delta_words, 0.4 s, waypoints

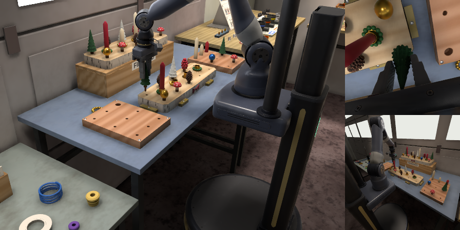R -93 542 1290, 0 100 0, -52 0 -86, 30. Base. Camera 680, 2 49 87, 100 -4 0

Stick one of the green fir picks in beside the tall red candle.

R right 6 down 10 away 6 tipaway 0 close 3 B500500500
